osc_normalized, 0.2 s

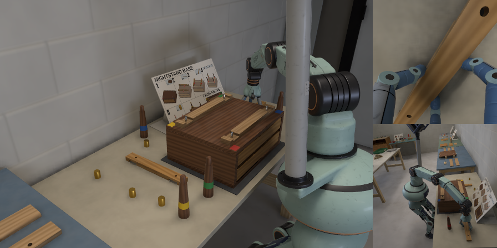R 579 -332 16, 0 0 -100, 96 29 0, 67, tips 0 -24 148, 43 26 147, -43 26 147. Base. Camera -499 819 752, 73 -50 -47, -57 -82 -1

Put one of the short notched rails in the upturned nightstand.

[0.002, 0.001, 0.038, 0.000, 0.000, 0.000, 0.27, 0.000, 0.000, 0.000, 0.000, 0.000, 0.000, 0.000, 0.000, 0.000, 0.000, 0.000, 0.000]
